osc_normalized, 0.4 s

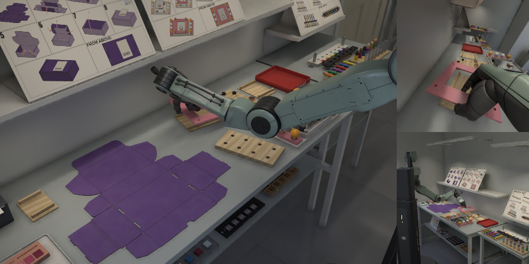R 670 -426 870, 26 -32 -91, -78 -62 0, 18, tips 19 31 148, 20 84 150, 8 52 80, -13 49 72. Base. Camera 459 813 1623, 11 -82 -57, -99 -12 -2

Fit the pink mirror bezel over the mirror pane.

[-0.361, 0.004, 0.167, 0.006, 0.003, 0.056, 0.94, 0.000, 0.000, 0.000, 0.000, 0.000, 0.000, 0.000, 0.006, -0.022, 0.000, 0.007, -0.021, 0.000, 0.000, 0.000]
